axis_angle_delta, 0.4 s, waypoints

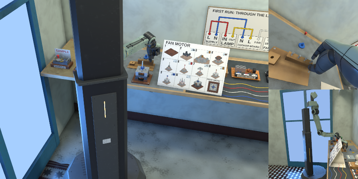R 404 -467 63, 4 -3 -100, 77 -64 5, 11, tips 19 35 149, 21 77 150, 8 52 89, -13 49 79. Base. Camera -1432 219 1183, 78 -24 -58, -28 -96 1

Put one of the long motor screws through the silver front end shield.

position: 0.0 0.0 -0.1; rotation: -0.82 -0.45 -0.37 0.3; gripper: 0.3; thumb: 0.1 0.5 -0.1; index: 0.1 -0.4 -0.1; middle: 0.0 0.0 0.0; ring: 0.0 0.0 -0.1
base: 0.0 0.0 0.0
